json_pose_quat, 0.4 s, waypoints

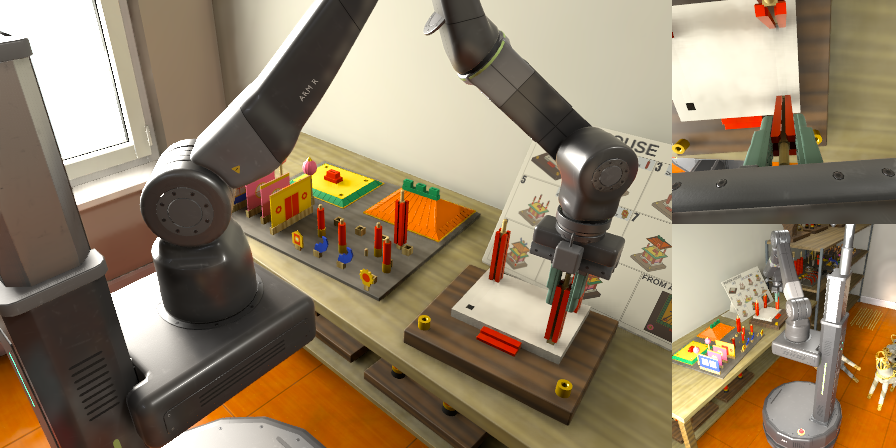R 418 -406 135, 0 0 -100, 10 -100 0, 19. Base. Camera -261 -605 651, 61 61 -52, 70 -72 -2
{"arm": {"position": [0.418, -0.406, 0.135], "rotation": [0.001, -0.999, -0.048, 0.001], "gripper": 0.019}, "base": [0.000, 0.000, 0.000]}

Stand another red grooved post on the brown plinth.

{"arm": {"position": [0.418, -0.406, 0.123], "gripper": 0.014}}
